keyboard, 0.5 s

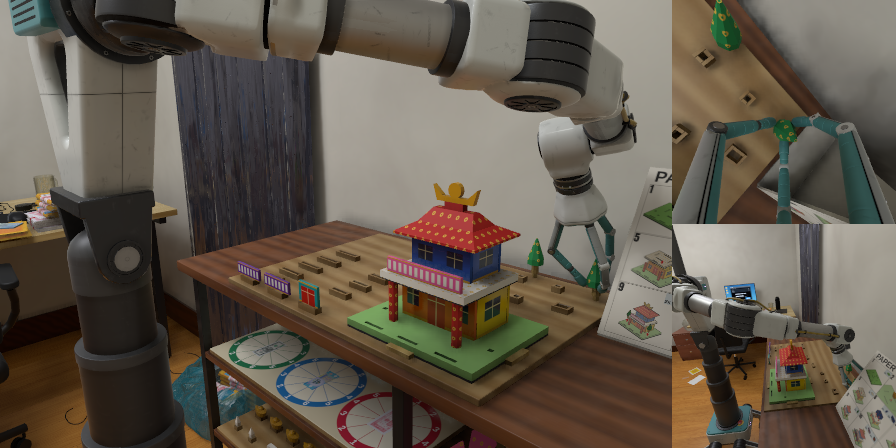R 469 379 940, 34 92 18, 81 -19 -55, 28, tips 0 -20 199, 17 10 199, -18 11 199. Base. Camera 432, -1 26 97, 100 4 0

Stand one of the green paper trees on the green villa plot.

> a7 r48 s7 q1 x15
